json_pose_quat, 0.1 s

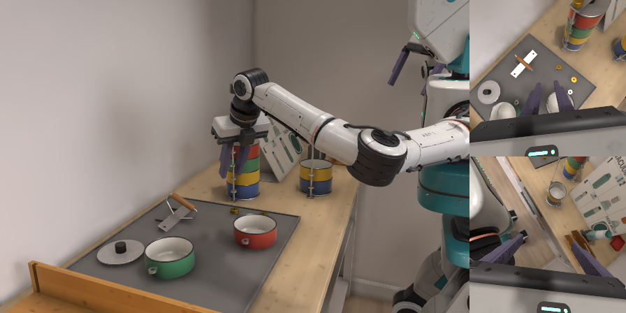R 198 -265 1198, 34 20 -92, 78 -61 15, 128. L 584 344 1044, 34 -29 -89, -63 -78 1, 33. Base. Camera 179 1194 1376, 40 -87 -30, -91 -41 -2
{"right": {"position": [0.198, -0.265, 1.198], "rotation": [0.015, -0.874, -0.441, -0.201], "gripper": 0.128}, "left": {"position": [0.584, 0.344, 1.044], "rotation": [0.082, 0.919, -0.322, 0.214], "gripper": 0.033}, "base": [0.000, 0.000, 0.000]}

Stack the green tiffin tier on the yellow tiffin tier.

{"left": {"position": [0.595, 0.395, 1.028], "rotation": [0.078, 0.918, -0.323, 0.217]}}
